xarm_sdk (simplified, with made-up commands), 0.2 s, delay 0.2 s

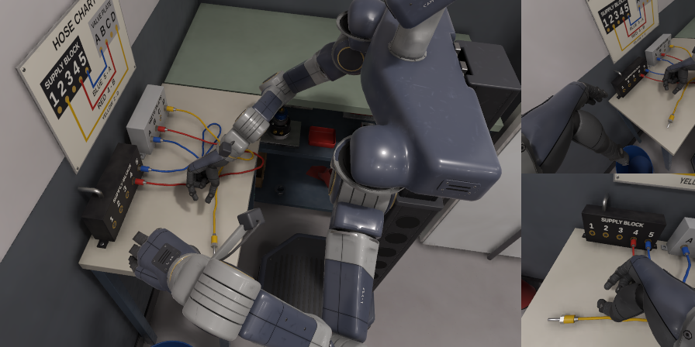R 420 95 96, -3 52 -85, 99 -13 -11, 10, tips 15 29 124, 15 64 125, 6 44 74, -10 40 66, -21 39 60. L 377 369 324, 3 -27 -96, -91 40 -14, 96, tips 15 12 123, 21 -106 124, 4 -106 125, -13 -107 122, -28 -104 102. Base. Camera 236 620 909, 4 -61 -79, -99 -13 5
right.set_servo_cartesian([420.0, 95.4, 95.8, -172.7, -30.9, 78.8])
right.set_gripper_position(84)
right.move_thumb(15.3, 29.4, 124.2)
right.move_index(15.1, 63.9, 125.3)
right.move_middle(6.4, 43.9, 74.1)
right.move_ring(-9.8, 40.2, 66.2)
right.move_little(-21.0, 39.0, 59.7)
left.set_servo_cartesian([376.9, 369.2, 324.2, -171.8, -13.8, -115.7])
left.set_gripper_position(850)
left.move_thumb(15.1, 12.0, 123.1)
left.move_index(21.1, -105.7, 124.2)
left.move_middle(4.0, -106.2, 125.3)
left.move_ring(-12.5, -106.9, 121.5)
left.move_little(-28.1, -104.4, 102.2)
base.move(0.0, 0.0, 0.0)

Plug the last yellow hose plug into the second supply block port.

right.set_servo_cartesian([393.6, 106.3, 82.9, -178.9, -30.1, 97.1])
right.set_gripper_position(88)
right.move_thumb(15.6, 29.0, 123.9)
right.move_index(15.4, 64.4, 125.5)
right.move_middle(6.4, 43.8, 74.1)
right.move_ring(-9.8, 40.3, 66.2)
right.move_little(-20.7, 38.9, 59.7)
left.set_servo_cartesian([376.9, 369.3, 324.2, -171.8, -13.8, -115.7])
base.move(-0.1, 0.0, 0.0)
